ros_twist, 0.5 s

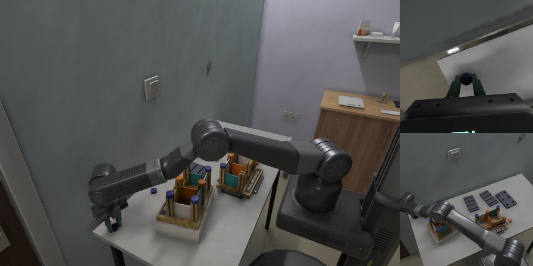R 690 413 14, 0 0 -100, -27 -96 0, 26. Base. Camera 121 838 747, 41 -78 -47, -89 -46 1

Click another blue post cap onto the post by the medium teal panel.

twist: {linear: {x: -0.001, y: -0.003, z: 0.057}, angular: {x: 0.00, y: 0.00, z: 0.00}}
gripper: {position: 0.001}
cmd_vel: {linear: {x: 0.000, y: 0.000}, angular: {z: 0.000}}
